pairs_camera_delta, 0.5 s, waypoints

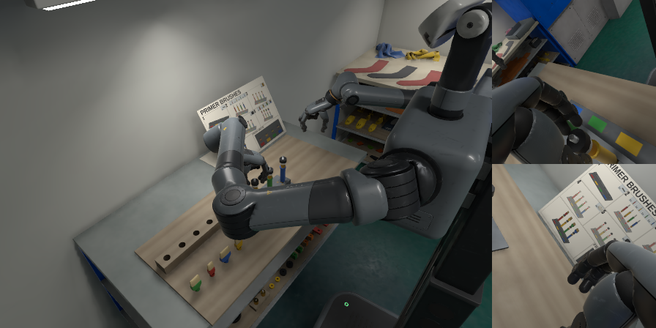R 277 -146 1277, 5 77 63, -96 -13 24, 55, tips 16 10 124, 27 82 124, 6 82 124, -13 40 67. L 30 56 1074, 6 78 62, -93 27 -25, 33, tips 17 -22 123, 26 -72 124, 6 -72 124, -13 -40 66. Camera 875, -6 -78 -63

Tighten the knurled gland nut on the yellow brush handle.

R: position x=+0 y=+0 z=+0 rotation rx=+0.1 ry=+0.0 rz=-0.1 grip=-1 thumb thumb_x=+0 thumb_y=+1 thumb_z=+0 index index_x=+0 index_y=+0 index_z=+0 middle middle_x=+0 middle_y=+0 middle_z=+0 ring ring_x=+0 ring_y=+0 ring_z=+0 | L: position x=-1 y=+0 z=+0 rotation rx=-3.1 ry=-42.3 rz=-33.7 grip=+1 thumb thumb_x=+0 thumb_y=+0 thumb_z=+0 index index_x=+0 index_y=+1 index_z=+0 middle middle_x=+0 middle_y=+0 middle_z=+0 ring ring_x=+0 ring_y=+0 ring_z=+1
